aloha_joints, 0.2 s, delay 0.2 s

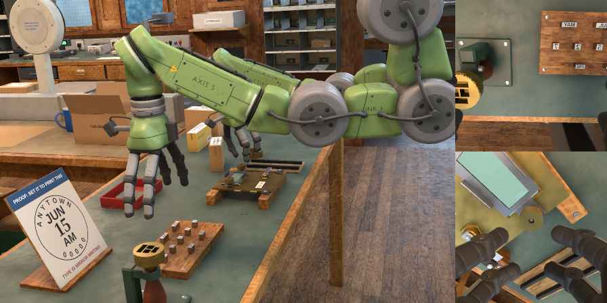R joints 1 -7 65 52 96 163 141, 488 -245 92, -14 -17 -98, 76 -65 0, 37, tips 18 -27 147, 18 26 147, -18 20 145, -18 -18 145. L joints 12 -16 93 42 75 -165 153, 483 285 185, 0 0 -100, 0 -100 0, 126, tips 18 74 147, 18 -74 147, -18 -74 147, -18 74 147. Torso joints 804. Base. Camera 55 1064 535, 33 -89 -30, -94 -33 -7
[0.213, -0.286, 1.624, 0.728, 1.314, -2.881, 2.672, 1.00, 0.018, 0.074, 0.147, 0.018, -0.074, 0.147, -0.018, -0.074, 0.147, -0.018, 0.074, 0.147, 0.015, -0.120, 1.140, 0.908, 1.668, 2.847, 2.469, 0.30, 0.018, -0.027, 0.147, 0.018, 0.026, 0.147, -0.018, 0.020, 0.145, -0.018, -0.018, 0.145, 0.804, 0.000, 0.000, 0.000]

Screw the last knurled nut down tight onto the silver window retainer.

[0.213, -0.285, 1.623, 0.728, 1.314, -2.881, 2.671, 1.00, 0.018, 0.074, 0.147, 0.018, -0.074, 0.147, -0.018, -0.074, 0.147, -0.018, 0.074, 0.147, 0.008, -0.296, 1.310, 1.001, 1.859, 2.670, 1.876, 0.60, 0.019, -0.046, 0.146, 0.018, 0.046, 0.146, -0.018, 0.045, 0.147, -0.018, -0.045, 0.147, 0.804, 0.000, 0.000, 0.000]
